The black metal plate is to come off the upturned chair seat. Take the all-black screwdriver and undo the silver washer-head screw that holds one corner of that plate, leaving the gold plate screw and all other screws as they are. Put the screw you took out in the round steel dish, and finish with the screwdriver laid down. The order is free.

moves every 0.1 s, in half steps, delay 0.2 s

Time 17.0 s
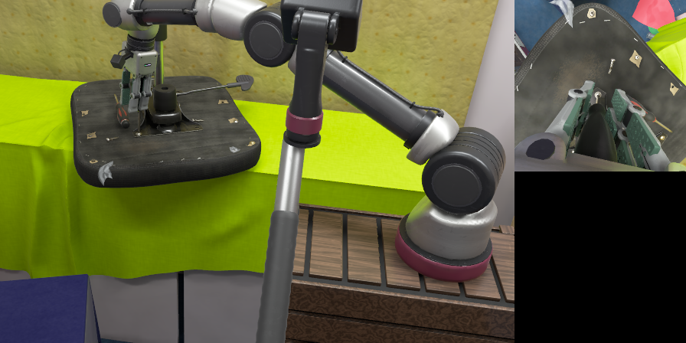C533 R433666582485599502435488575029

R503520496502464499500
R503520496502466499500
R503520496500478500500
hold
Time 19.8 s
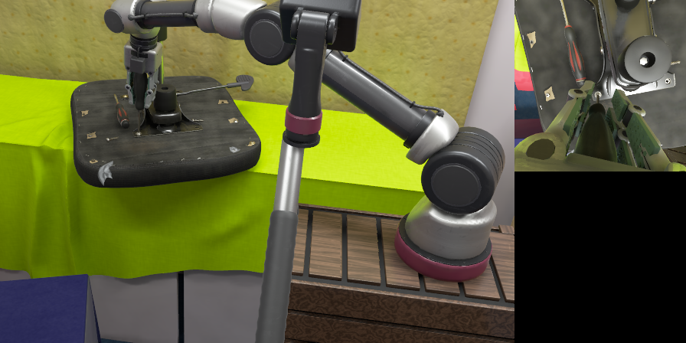C533 R436665590489598515599510503029

R489502488511386492500
R493504490506426494500
R500504496501470497500
hold
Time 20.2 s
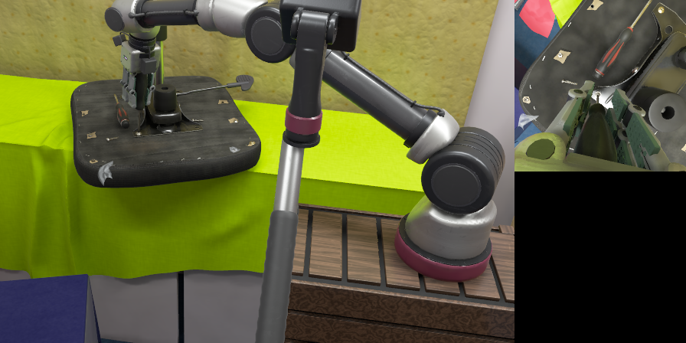C533 R433665588484598513572503569029

hold
R501494497
R502488499500508500500
R506488503495548503500
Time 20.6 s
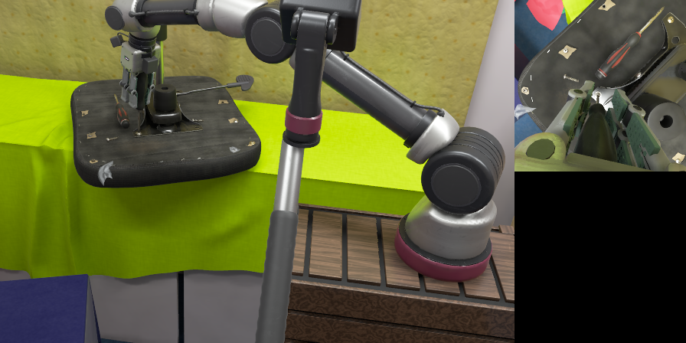C533 R433665588484598512570503571029

R514490506490594507500
R519494506489618508500
R520494503490622507500
R520498499489622508500
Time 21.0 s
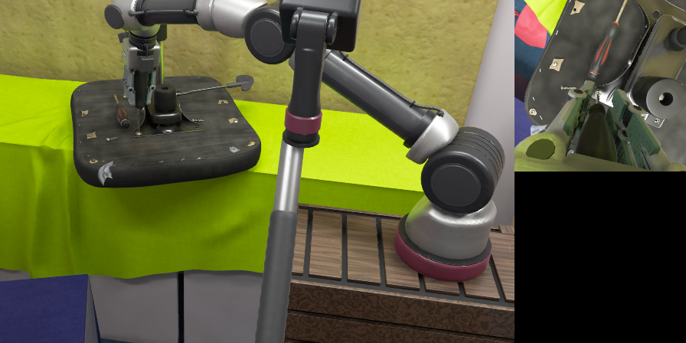C533 R435664589487598513594508534029

R520498494489622508500
R518496491489622508500
R516498487489622508500
R514498484489622508500
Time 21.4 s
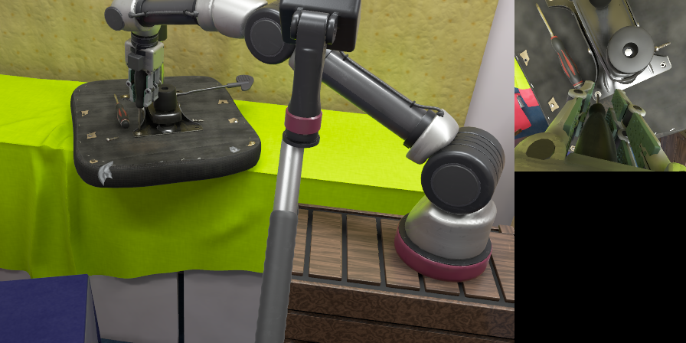C533 R439664589494599513579513440029

R511498483489622508500
R508496480489622508500
R503496480489624508500
R500496479487624509500
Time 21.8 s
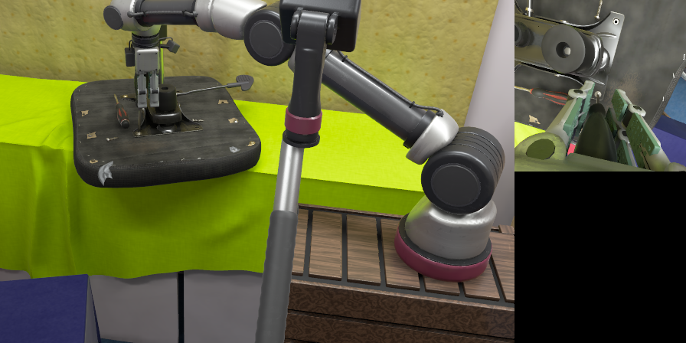C533 R441665586498600508503508400029

R496498480488622511500
R492496481489622510500
R488494486489622508500
R485494490487622509500
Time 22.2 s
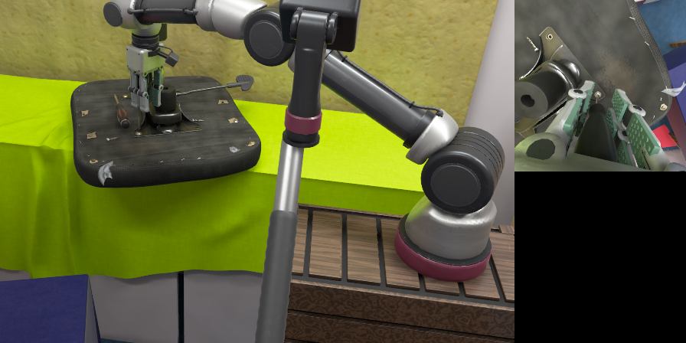C533 R440665582496600502424498435029

R485494492488622511500
R484494495489624510500
R485494501489624508500
R485494506489622508500
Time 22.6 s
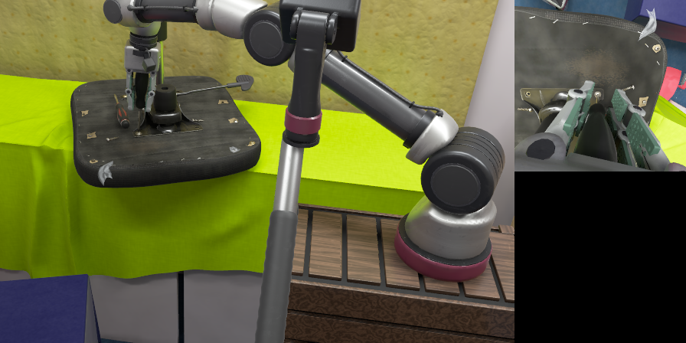C533 R436665581489599499402490517029

R486492507489622510500
R489492510489622510500
R493492513489622510500
R497494515489622508500
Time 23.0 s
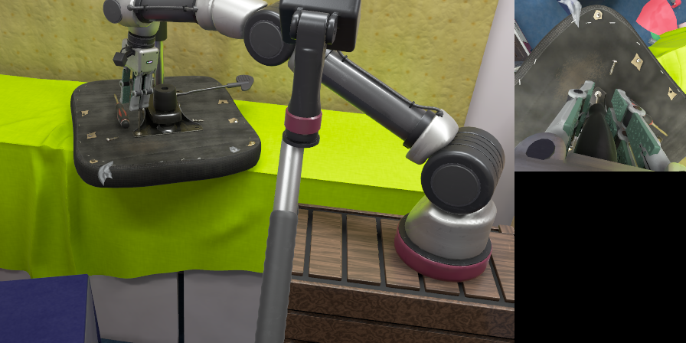C533 R433664583484599503452490587029

R499496514489614508500
R500504509494574506500
R501508502499522503500
R502506490505456497500
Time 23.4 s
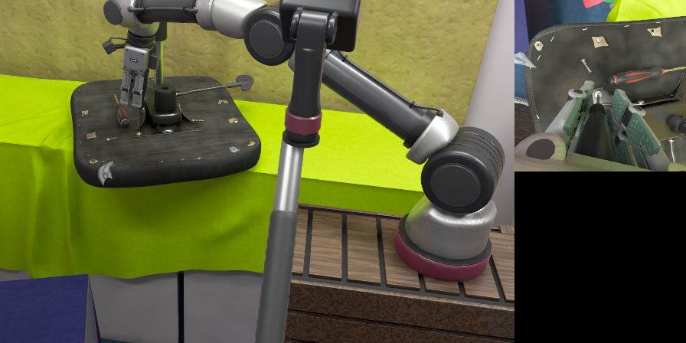C533 R432665586483598508524497597029

R502502483510406493500
R506502481511382492500
R510502481511376492500
R514502484511376492500
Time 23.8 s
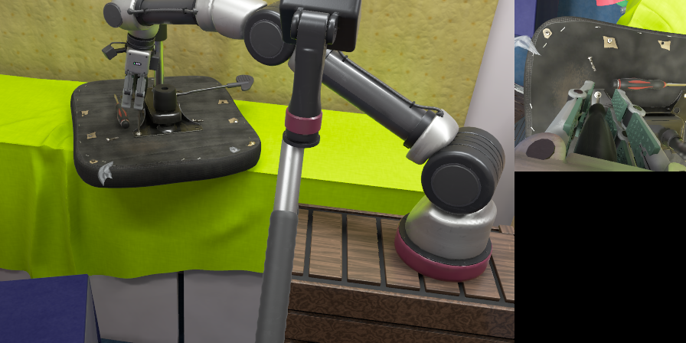C533 R432666584483598505473491596029

R515502485511376490500
R518502491511376490500
R519502492511374490500
R520502496511374492500
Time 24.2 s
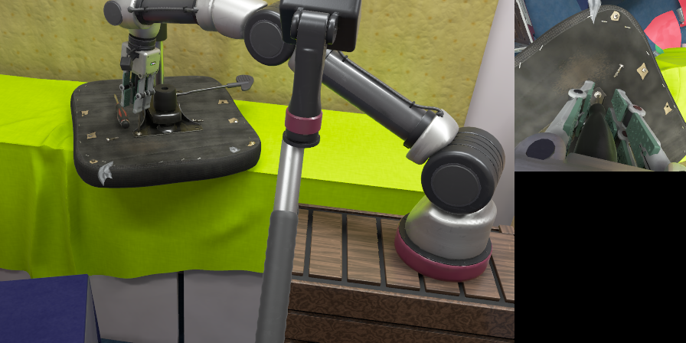C533 R435666581488599500409489539029

R521502500513376491500
R519502506511376492500
R518502509512374489500
R515500510512374489500
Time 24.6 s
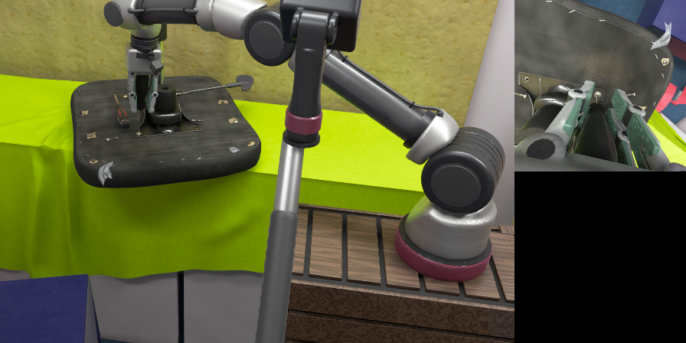C533 R439666582493600501412494454029

R511500512512376489500
R506500515512376489500
R504500516513376491500
R499500516513376491500
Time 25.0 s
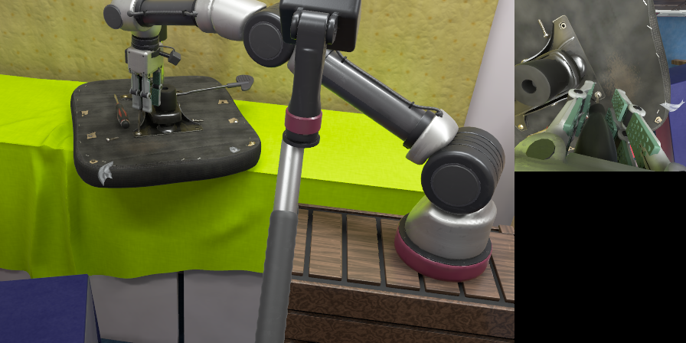C533 R440666585497600506480505402029

R497498515513376491500
R490498512513374491500
R488498511513374491500
R485498506513376491500
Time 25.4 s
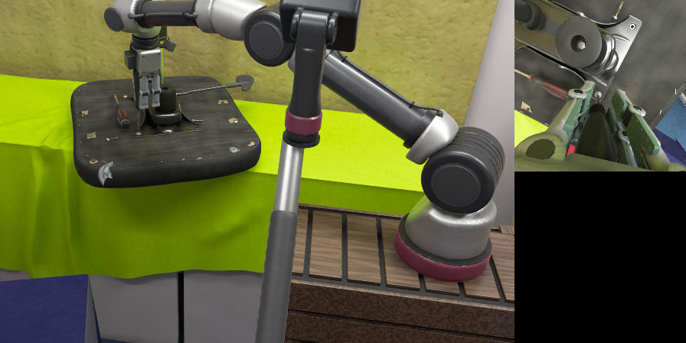C533 R439666589495599512563512423029

R484498504513376491500
R484498499513376491500
R484500495513376491500
R484500491513374491500
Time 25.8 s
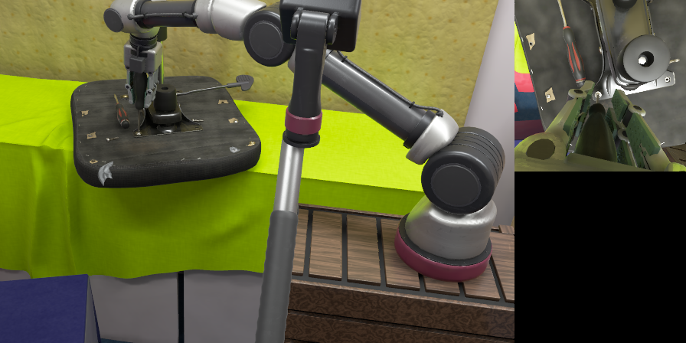C533 R436665590490598514599510501029

R487500489511382492500
R494500492507424496500
hold
hold
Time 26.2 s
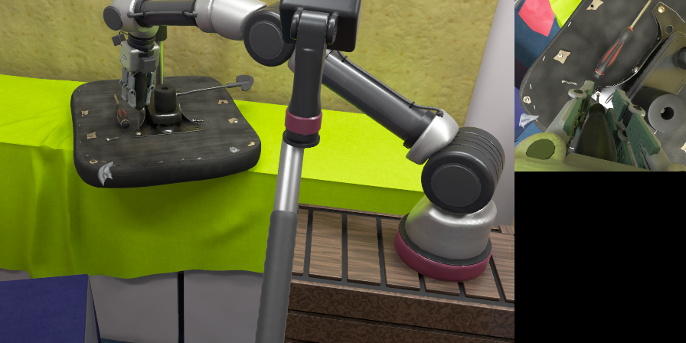C533 R433665588485598512572503569029

R501500497502498499500
hold
hold
R502494499
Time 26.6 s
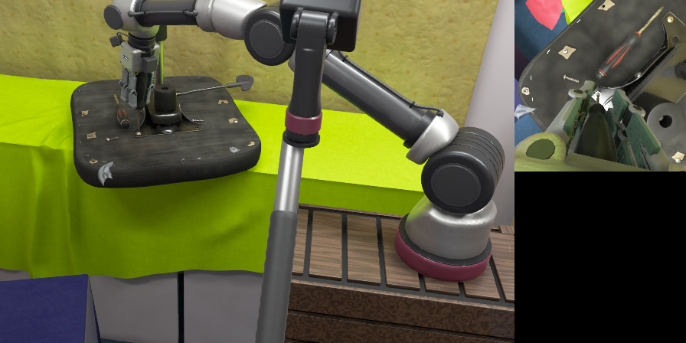C533 R433665588485598512571502571029

R504486498498506501500
R508486503496548505500
R514490506492594506500
R518496504490616507500
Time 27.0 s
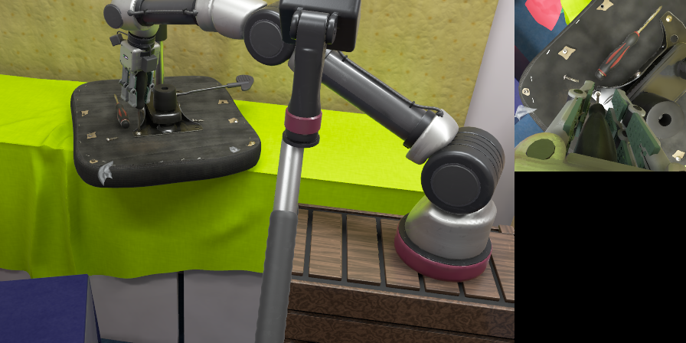C533 R433664589485598512579504561029

R520498503489622508500
R520496499489622510500
R520498496489622508500
R518498491489622508500
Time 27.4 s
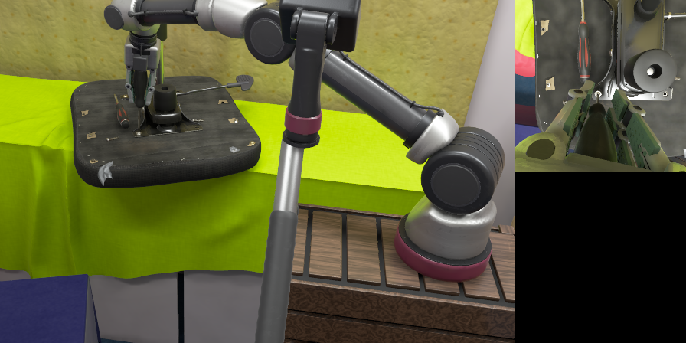C533 R437664590491599514597512479029

R518500486489622508500
R514496484489622508500
R510496481489624508500
R508498480487624509500
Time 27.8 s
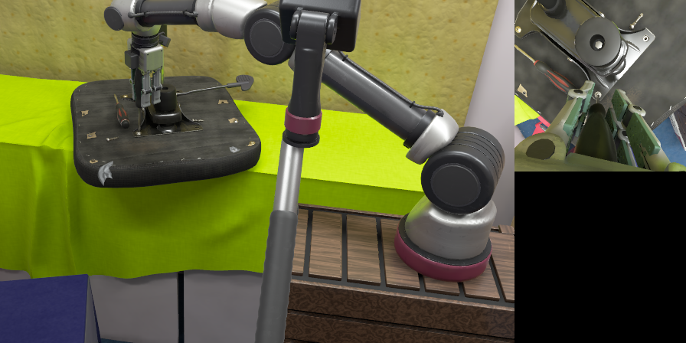C533 R440664588497599511545512412029

R503496480489622508500
R500496479489622508500
R496498480489622508500
R492496481488622511500
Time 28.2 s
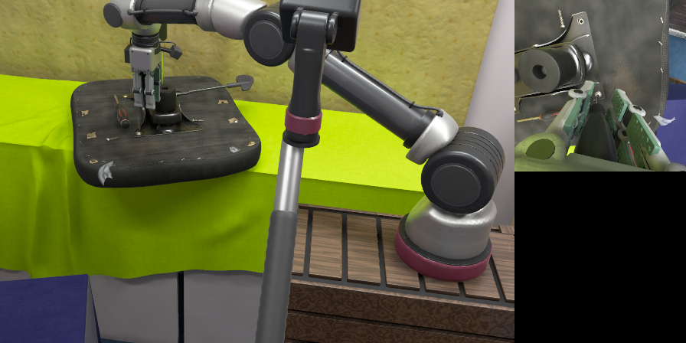C533 R440665584498600505460503409029

R488494486489624510500
R485494490489624510500
R485494492489622508500
R485494497488622511500
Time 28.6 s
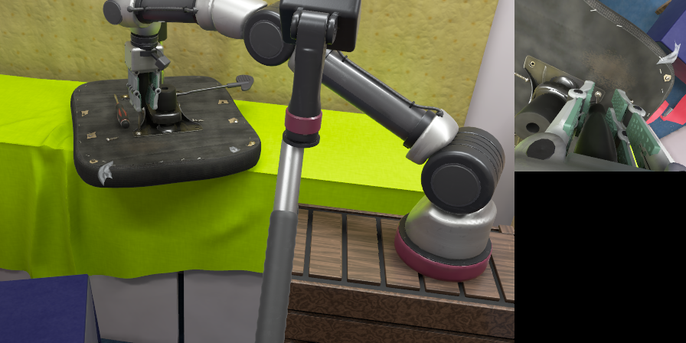C533 R438665581493600500404493474029

R484494499488622511500
R486492503489622510500
R486492507489622508500
R489494510489622508500
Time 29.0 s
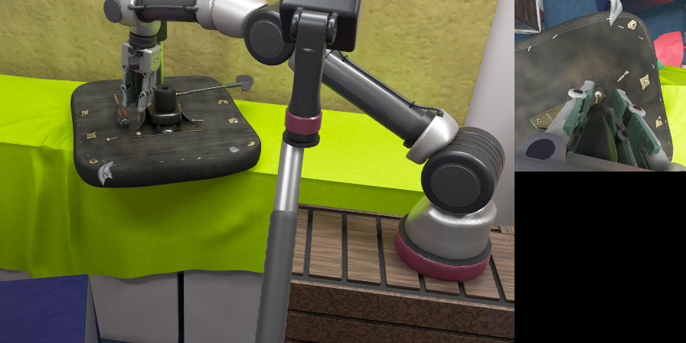C533 R434664582486599500419489558029

R491496514489624510500
R497492515489624510500
R499494516489614510500
R500502509494572506500
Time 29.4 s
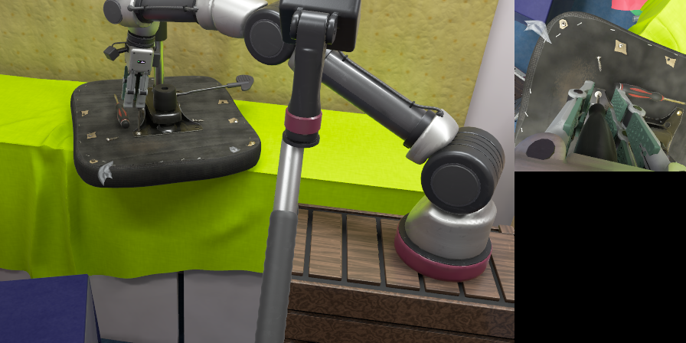C533 R432664585483598506494493600029

R500508500498520501500
R502506490505456497500
R503502485508408494500
R506502481511382492500
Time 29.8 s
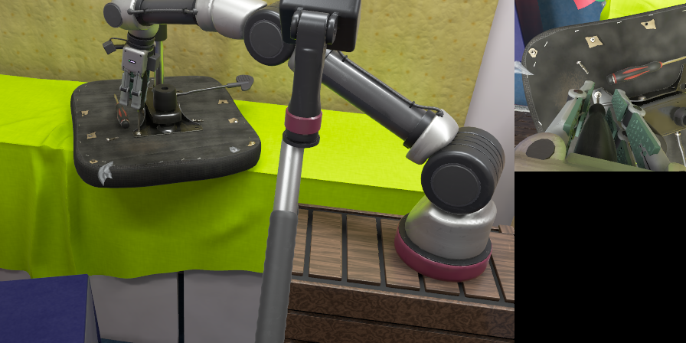C533 R432665586483598508514495599029

R510502481511376492500
R513502482511376492500
R515502485511376490500
R517504489511376490500
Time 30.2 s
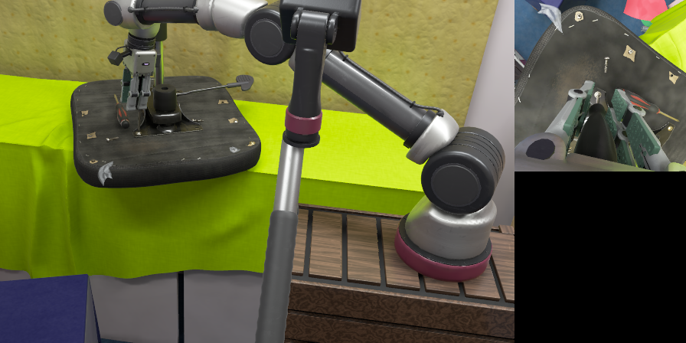C533 R433665582485599502434488575029

R521502493511374492500
R521502498511374492500
R521502500511376490500
R518502504512376489500
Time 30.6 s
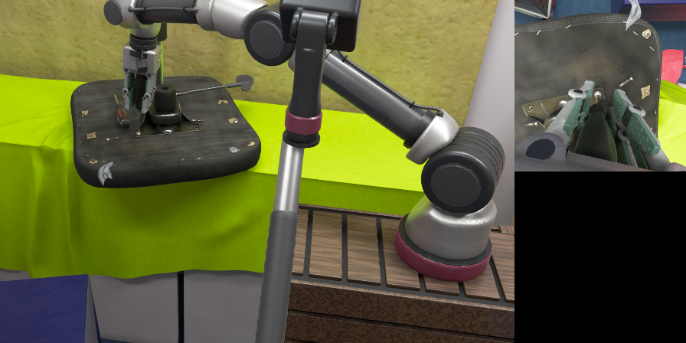C533 R437666581490600500401490495029

R517502507513376491500
R515502510513376491500
R512500514512376489500
R507500517512376489500
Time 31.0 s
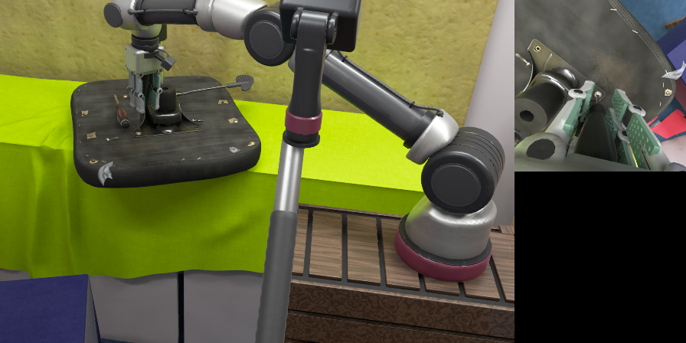C533 R440666583496600503440500420029

R502500517512376489500
R499500516513376491500
R496500514513376491500
R490498512513376491500
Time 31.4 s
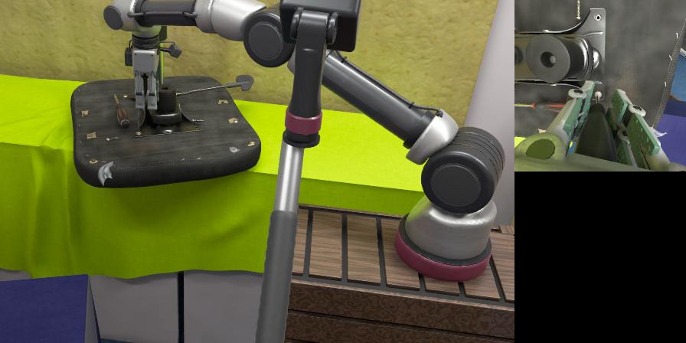C533 R440666587497600509524509403029

R488498511513374491500
R486498507513374491500
R486498503513376491500
R483498498513376491500
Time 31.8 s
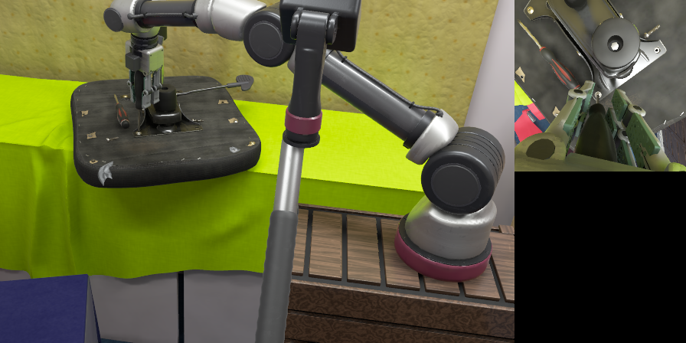C533 R438665590493599514590512458029

R484500495513376491500
R485500492511376492500
R487500489511384492500
R493500490507424496500
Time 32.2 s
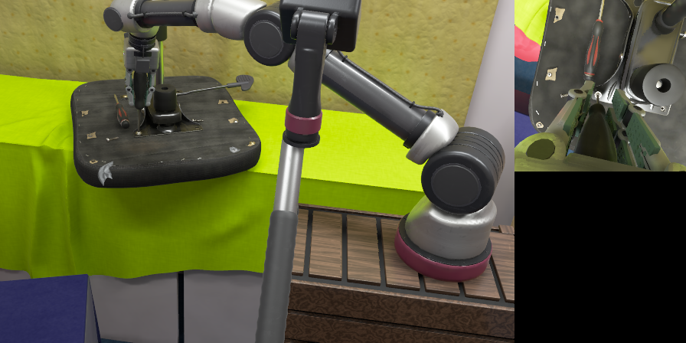C533 R434665589487598513590506544029

R497500495504468498500
hold
hold
R504494498
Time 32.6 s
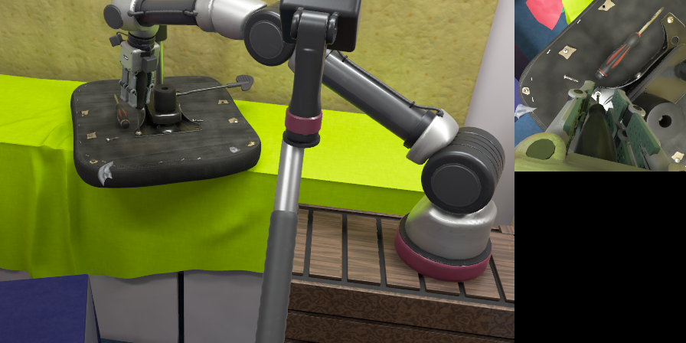C533 R433665588485598512570502571029

R504488498501508502500
R508486503496548505500
R514490504490592507500
R519496506489616508500
